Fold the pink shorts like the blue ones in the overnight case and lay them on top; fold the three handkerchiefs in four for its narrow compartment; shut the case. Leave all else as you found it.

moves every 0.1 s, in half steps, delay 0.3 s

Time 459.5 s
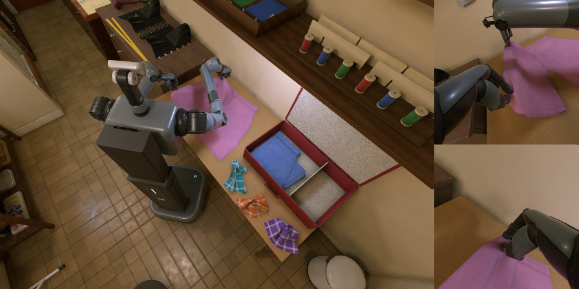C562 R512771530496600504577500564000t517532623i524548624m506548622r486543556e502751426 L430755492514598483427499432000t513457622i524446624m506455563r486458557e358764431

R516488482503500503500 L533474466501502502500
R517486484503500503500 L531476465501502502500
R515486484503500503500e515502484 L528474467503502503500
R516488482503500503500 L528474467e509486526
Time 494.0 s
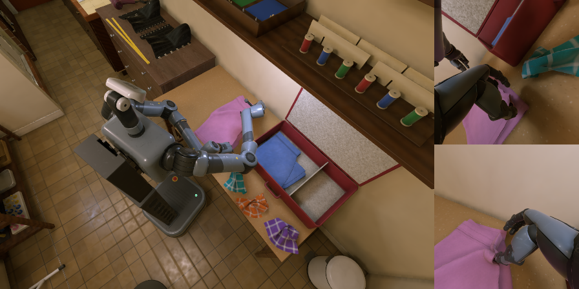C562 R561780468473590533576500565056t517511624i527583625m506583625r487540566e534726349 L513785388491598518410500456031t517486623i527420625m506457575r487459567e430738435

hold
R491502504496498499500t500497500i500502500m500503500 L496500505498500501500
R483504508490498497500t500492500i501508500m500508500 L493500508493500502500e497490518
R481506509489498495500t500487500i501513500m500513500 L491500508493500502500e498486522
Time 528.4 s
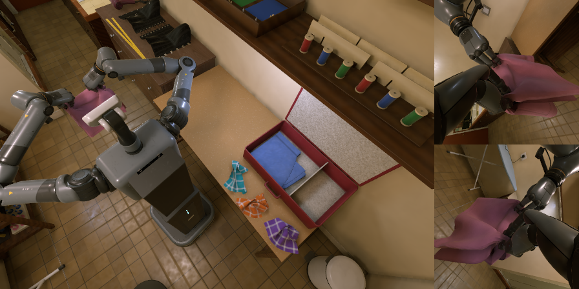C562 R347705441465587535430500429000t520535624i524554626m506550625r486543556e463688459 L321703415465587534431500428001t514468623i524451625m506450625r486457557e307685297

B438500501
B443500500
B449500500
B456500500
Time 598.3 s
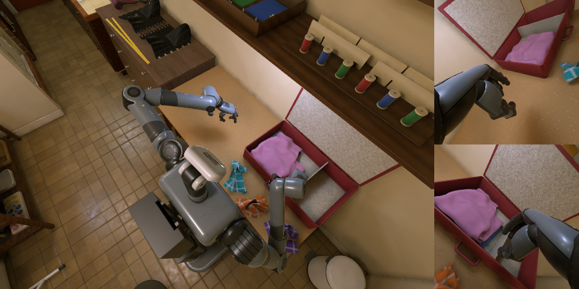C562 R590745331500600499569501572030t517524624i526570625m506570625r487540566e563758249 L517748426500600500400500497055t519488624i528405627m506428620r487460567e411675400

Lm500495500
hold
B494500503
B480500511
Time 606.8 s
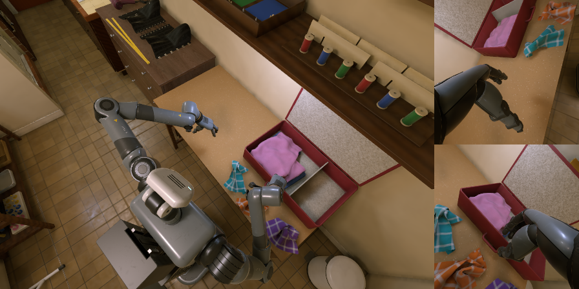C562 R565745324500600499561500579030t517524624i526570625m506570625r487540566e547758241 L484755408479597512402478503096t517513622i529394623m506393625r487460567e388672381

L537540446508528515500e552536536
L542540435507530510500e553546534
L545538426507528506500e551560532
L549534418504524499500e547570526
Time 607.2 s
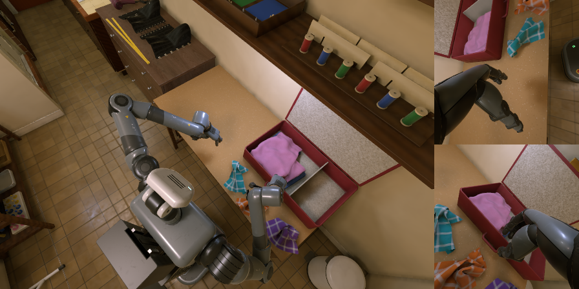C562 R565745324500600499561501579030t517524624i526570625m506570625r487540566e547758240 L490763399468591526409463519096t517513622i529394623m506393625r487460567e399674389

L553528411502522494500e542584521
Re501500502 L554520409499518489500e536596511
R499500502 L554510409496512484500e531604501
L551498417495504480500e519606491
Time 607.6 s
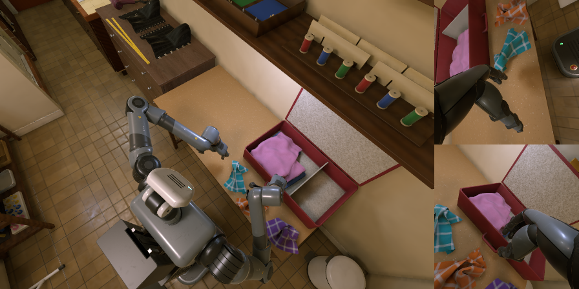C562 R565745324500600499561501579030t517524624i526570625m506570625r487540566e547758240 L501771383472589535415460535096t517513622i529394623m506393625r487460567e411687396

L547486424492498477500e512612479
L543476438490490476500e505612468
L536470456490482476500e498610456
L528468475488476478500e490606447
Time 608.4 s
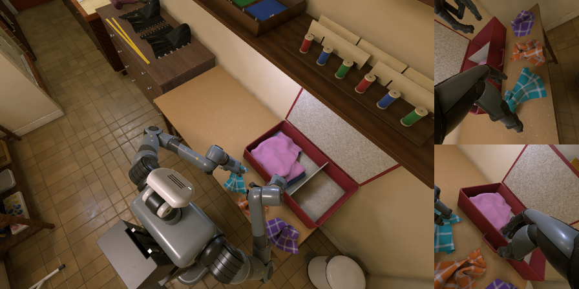C562 R565745324500600499561501579030t517524624i526570625m506570625r487540566e547758240 L521766356498597523404491528096t517513622i529394623m506393625r487460567e418733388

R501500498 L476490545488458492500e478558425
R501500498 L467498549489458495500e480550427
L461504549490458497500e478540431
L455508547492460500500e481530436
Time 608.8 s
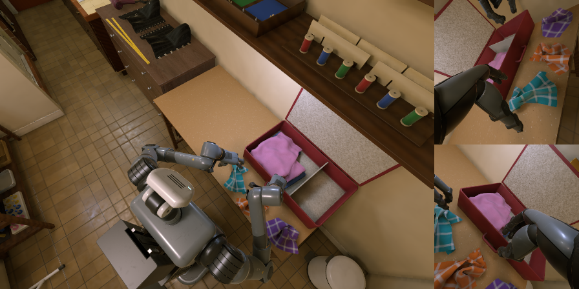C562 R565745324500600499561501579030t517524624i526570625m506570625r487540566e547758241 L519761363504599512400504497096t517513622i529394623m506393625r487460567e413751372

L455510541493466502500e485522444
L459512534493470502500e489518453
L465510527495476503500e492512464
L471508521497482503500e493508473
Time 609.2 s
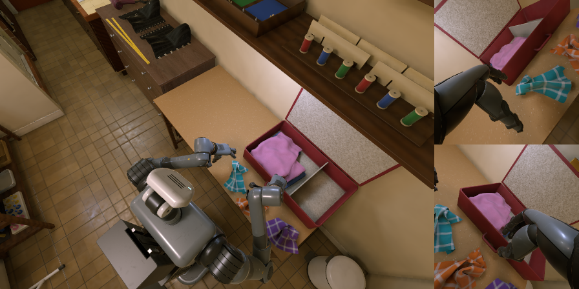C562 R565745324500600499561501579030t517524624i526570625m506570625r487540566e547758240 L509762374503600504406504465096t517513622i529394623m506393625r487460567e408760356

L480506513499488504500e495504482
L488504505499494502500e498502491
hold
L500500500
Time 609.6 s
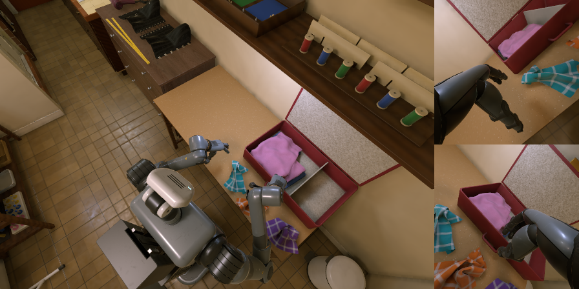C562 R565745324500600499561501579030t517524624i526570625m506570625r487540566e547758240 L501765379501600500414501450096t517513622i529394623m506393625r487460567e405764347

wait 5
R499500502
hold
hold
hold
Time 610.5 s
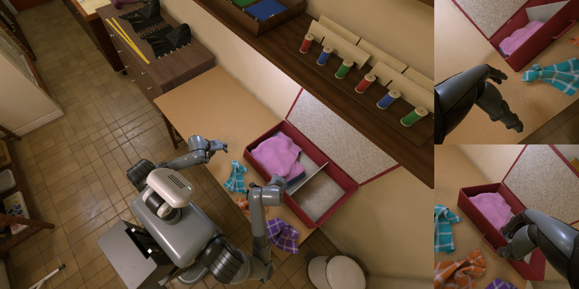C562 R565745324500600499561501579030t517524624i526570625m506570625r487540566e547758240 L500765379500600500414500448096t517513622i529394623m506393625r487460567e405764346

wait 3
R485522508500488500500t500498500i500502500m500502500
R470544518500474500500
R465552521500470500500
R465554521500470500500
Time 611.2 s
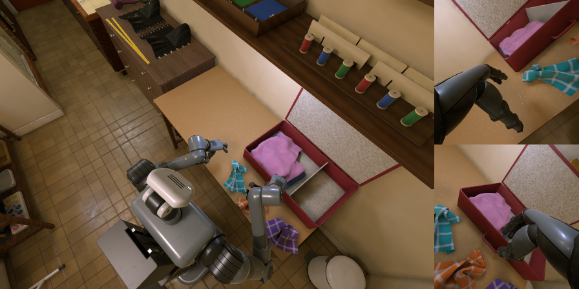C562 R565745325500600499560500580030t517523624i526570625m506570625r487540566e547758241 L500765379500600500414500448096t517513622i529394623m506393625r487460567e405764346

R464554523502470501500
R464552523502468501500
R464552523502468501500
R466552523502470501500
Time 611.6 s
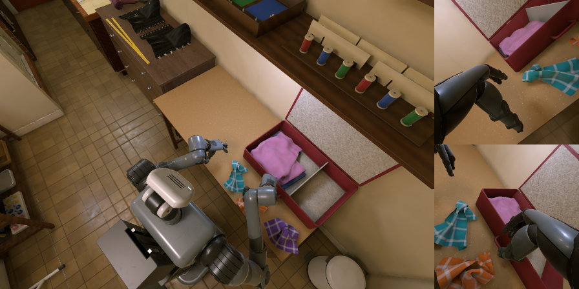C562 R557757329500600499541501591034t517522624i526572625m506572625r487540566e543760235 L500765379500600500414500448096t517513622i529394623m506393625r487460567e405764346

R465554521500470500500
R467552522500470500500
R466552523502470501500
R464552523502470501500
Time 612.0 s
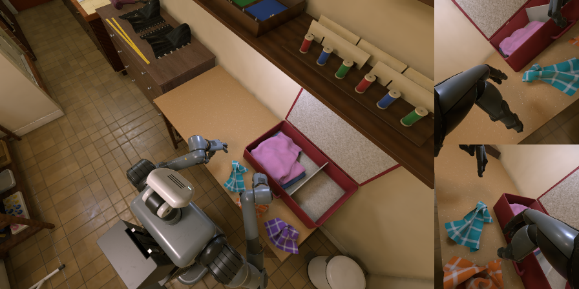C562 R549769334500600499518500598034t517522624i526572625m506572625r487540566e541760231 L500765379500600500414500448096t517513622i529394623m506393625r487460567e405764346

R464552523500470500500
R467548520500472500500
R480530513502484501500
hold
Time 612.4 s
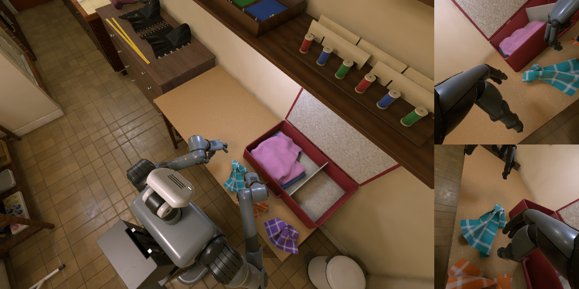C562 R541781339500600500494500600034t517522624i526572625m506572625r487540566e541760231 L500765379500600500414500448096t517513622i529394623m506393625r487460567e405764346

hold
hold
hold
hold
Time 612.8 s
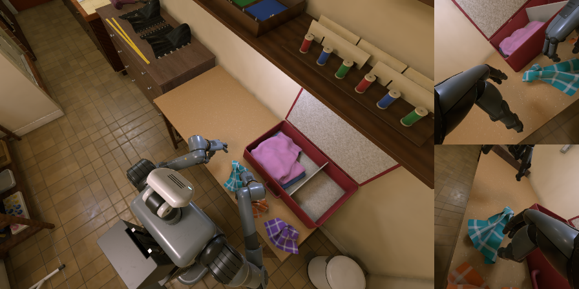C562 R538786342500600500484500599034t517522624i526572625m506572625r487540566e541760232 L500765379500600500414500448096t517513622i529394623m506393625r487460567e405764346

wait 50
R500502500
R496516499
R492532498
R492538498499500502500
R494538500
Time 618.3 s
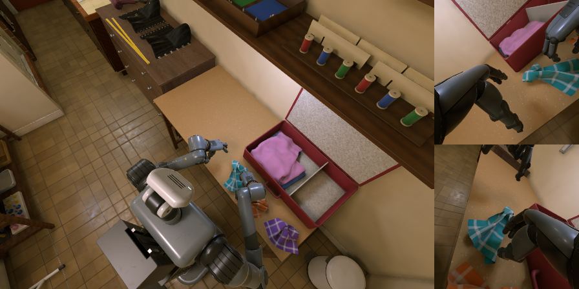C562 R538787342500600500484500599034t517522624i526572625m506572625r487540566e541760232 L500765379500600500414500448096t517513622i529394623m506393625r487460567e405764346

R496530501
R498520499
R500518500
R500518500
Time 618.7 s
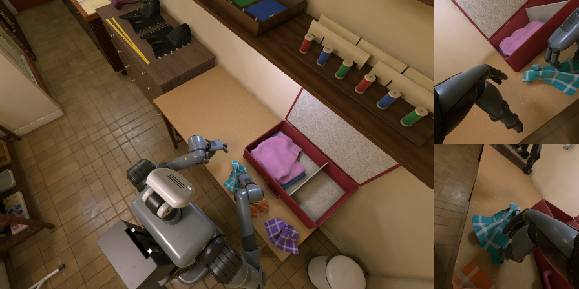C562 R536795341499600500484500599034t517522624i526572625m506572625r487540566e539761231 L500765379500600500414500448096t517513622i529394623m506393625r487460567e405764346

hold
hold
hold
hold
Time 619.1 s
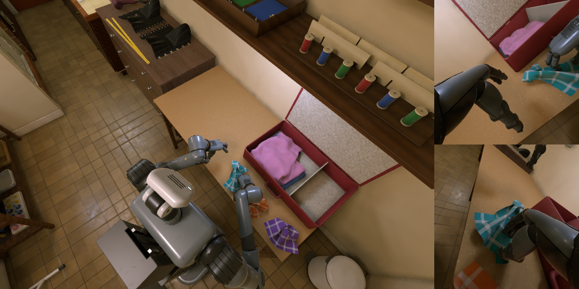C562 R536799341499600500484500599034t517522624i526572625m506572625r487540566e538762230 L500765379500600500414500448096t517513622i529394623m506393625r487460567e405764346

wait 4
R500502500
R500504500
R500504500
R500504500
R500506500
R500506500
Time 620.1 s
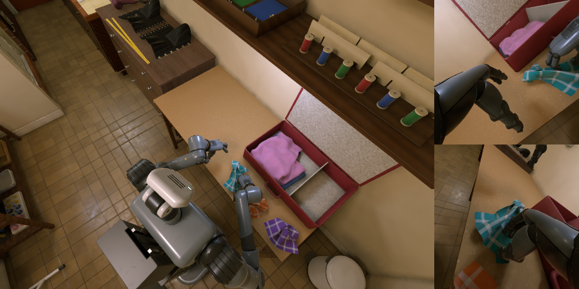C562 R536799341499600500484500599034t517522624i526572625m506572625r487540566e538762230 L500765379500600500414500448096t517513622i529394623m506393625r487460567e405764346

hold
R500504500
hold
hold
R498506499
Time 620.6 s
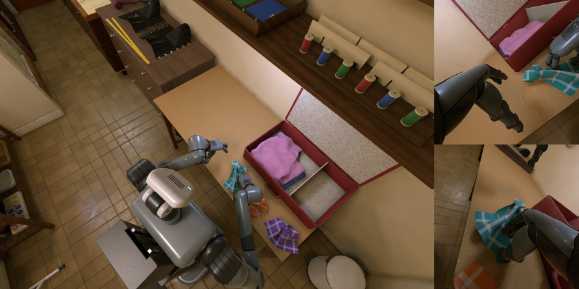C562 R536800341500600500484500599034t517521624i526572624m506572625r487540566e538762230 L500765379500600500414500448096t517513622i529394623m506393625r487460567e405764346

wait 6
Rt501500500
Ri500501501
hold
hold
Ri500501500
hold
Rt502501500
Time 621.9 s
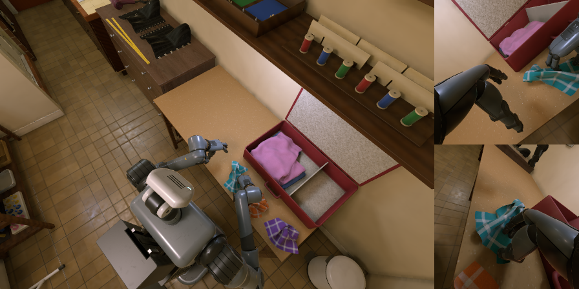C562 R536800341500600500484500599034t516521624i526572625m506572625r487540566e538762230 L500765379500600500414500448096t517513622i529394623m506393625r487460567e405764346

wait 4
Rt501503500i500497500m500497500
Rt500505500i499494500m500495500
R500506500m500495500
R499506502t500505500i499493500m500494500
Rt500506500i499493500m500494500
R499504502i499493500m500494500
Rt500506499i499492499m500494499
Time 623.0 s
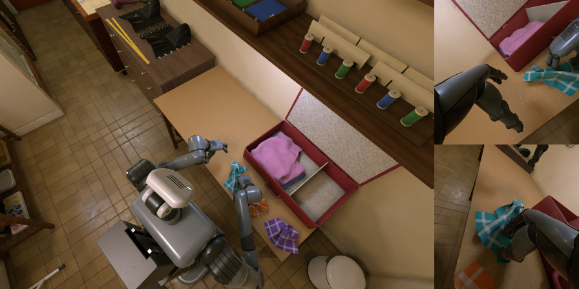C562 R536800341500600500484500599028t517523624i525568625m506568625r487540566e538762230 L500765379500600500414500448096t517513622i529394623m506393625r487460567e405764346

R499506502t500507499i499492499m500494499
Ri499493500m500495500
R499506502i499494500m500496500
Rt501505500i499493499m500496500
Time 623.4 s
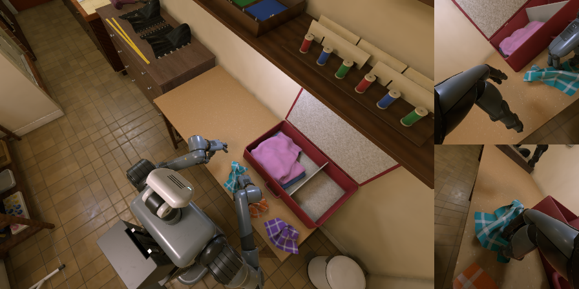C562 R536800342500600500484500599017t516527624i525560625m506561625r487540566e538762231 L500765379500600500414500448096t517513622i529394623m506393625r487460567e405764346

R499506502t501505500i499493498m500495500
Rt501501500i500497499m500495500
R502506501m500495500
R501506502t501505499i500498499m500499500
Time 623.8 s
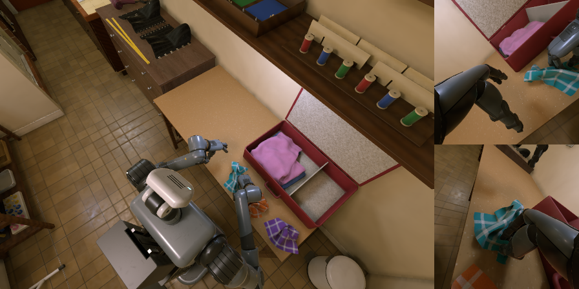C562 R536800342500600500484500599008t516530624i524554626m506555624r487540566e538762231 L500765379500600500414500448096t517513622i529394623m506393625r487460567e405764346

Rt502517496i499492497m500495497r500500499
R499504502t503530489i499486494m500490493r500500497
Rt505538483i498482492m500486491
R499504502r500500497
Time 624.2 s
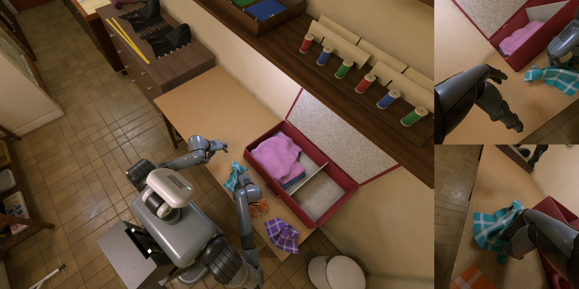C562 R536800343500600500484500599006t517528624i524552625m506550625r487540566e538762232 L500765379500600500414500448096t517513622i529394623m506393625r487460567e405764346

Rr500500497
R500506500i499482492m500486492
Rt505534484r500500497
hold
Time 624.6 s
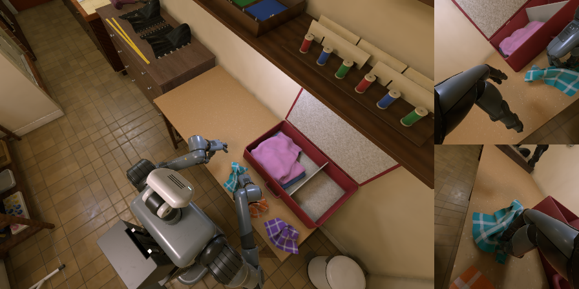C562 R536800343500600500484500599000t516535623i524549624m506549623r487540563e538762232 L500765379500600500414500448096t517513622i529394623m506393625r487460567e405764346

R500506500t505536483i499482491m500485491r500501497
hold
Rr500501498
Rr500501499
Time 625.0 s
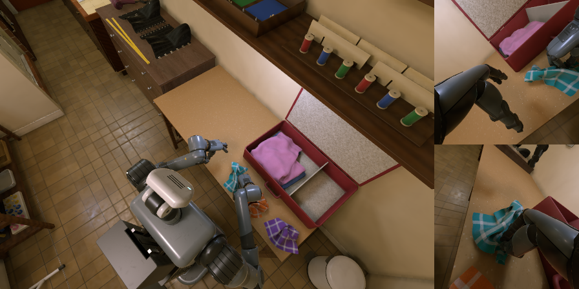C562 R536800343500600500484500599000t516535623i524548624m506548623r487540560e538762232 L500765379500600500414500448096t517513622i529394623m506393625r487460567e405764346

Rr500501499
Rr500501499
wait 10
R500502500
R500496500
R500492500
R501490498
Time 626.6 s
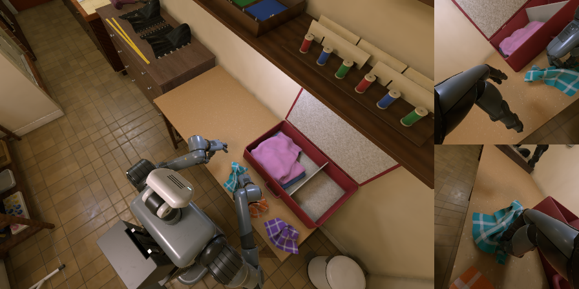C562 R536800343500600500484500599000t516535623i524549624m506548623r486543556e538762232 L500765379500600500414500448096t517513622i529394623m506393625r487460567e405764346

R503486497500506500500
R504484495500512500500
R504482495500514500500
R506482495500514500500
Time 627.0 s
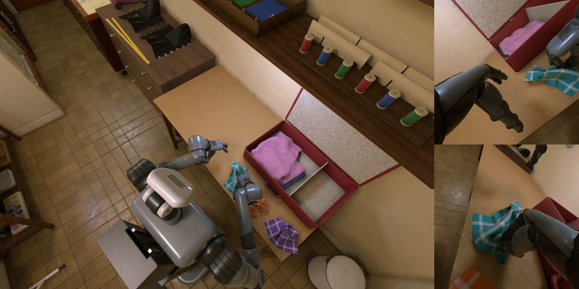C562 R536798343499600500484500599000t516536623i524549624m506548623r486543556e538762232 L500765379500600500414500448096t517513622i529394623m506393625r487460567e405764346

R506484495498514499500
R506484495498516499500
R506482495500516500500
R506484495501514498500
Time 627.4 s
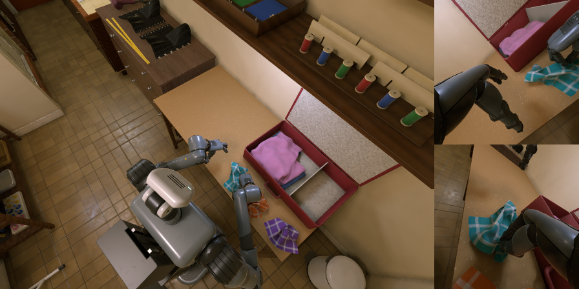C562 R537795342499600500494500600000t516536623i524549624m506548623r486543556e536763231 L500765379500600500414500448096t517513622i529394623m506393625r487460567e405764346

R503492497
R500498500500502500500
hold
R500500500
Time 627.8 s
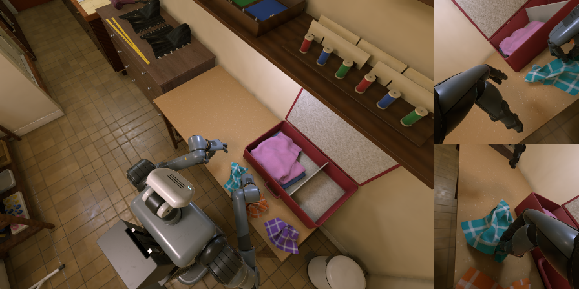C562 R538791341500600500505500600000t516536623i524549624m506548623r486543556e534764231 L500765379500600500414500448096t517513622i529394623m506393625r487460567e405764346

hold
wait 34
R505496491500504500500 L508508488500504500500t500493502i499505502m500502500
R509494482500508500500 L514518475500508500500t500486502i499511501m500507500
R511494478500510500500 L517520470500510500500t500483502i499514501m500512500
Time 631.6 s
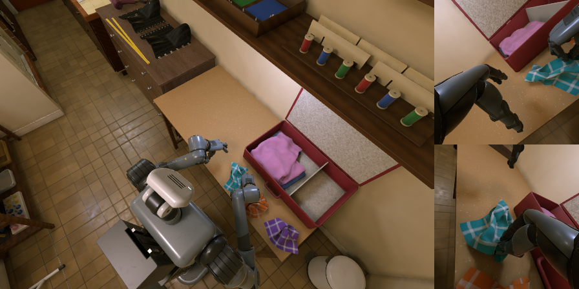C562 R538791341500600500506500600000t516536623i524549624m506548623r486543556e534764231 L500765379500600500414500448096t517513622i529394623m506393625r487460567e405764346

R511494478500510500500 L518520468500512500500t500487500i499511500m500511500
R512492479500508500500 L517520470500512500500t500490500i499510500m500511500
R512494479500508500500 L515520471498512499500t500490500i499511500m500512500
R510494480500510500500 L517520470498512499500t500487500i499510500m500512500
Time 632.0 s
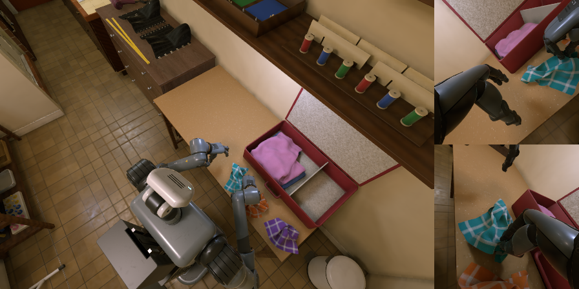C562 R540790338500600500511500599000t516536623i524549624m506548623r486543556e532763228 L503768375500600500412500453081t517500624i528405625m506400625r487460567e405764345

R510494480500510500500 L517520470500510500500t500488500i499510500m500512500
R509496482498508499500 L518518468500508500500i500505500m500512500
R506498485498506499500 L518518468500508500500t500499500i499506500m500506500
R503500488500506500500 L516518467500506500500t500499500i500504500m500505500
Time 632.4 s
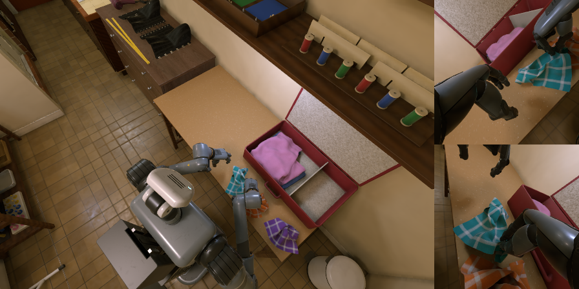C562 R542788333500600500518500598000t516536623i524549624m506548623r486543556e530763224 L507772369500600500408500461053t517486624i527419625m506415625r487460567e405764344

R506500487500508500500 L516518467500506500500t500494499i500506499m500503499r500500499
R506498487500506500500 L518518466498506499500t500499500i500502500m500502500r500500499
R506498487500506500500 L520518466498506499500m500501500r500500499
R506500487500506500500 L518518466500506500500t500502500i500499500r500500501
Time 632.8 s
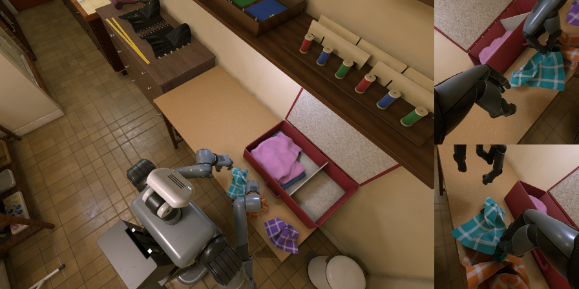C562 R544788330500600500523500597000t516536623i524549624m506548623r486543556e529762221 L511776362499600500406500466038t517480624i526426625m506425625r487460567e406765343

R506500487500506500500 L518516466500506500500r500500501
R504500487500508500500 L518516466500508500500
R504498487 L516516467501506498500
R502498492500504500500 L510512480
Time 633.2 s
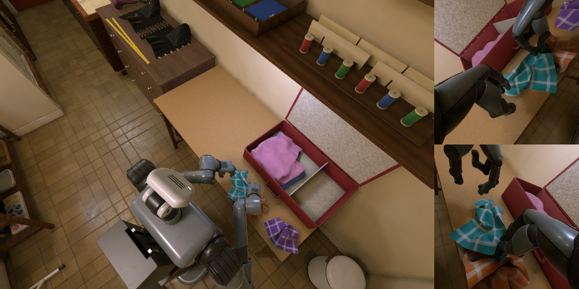C562 R545787327500600500528500596000t516536623i524549624m506548623r486543556e527762219 L515780354499600500404499471034t517478624i526428625m506428625r487460566e408766342

R501500498 L502504494
hold
hold
hold
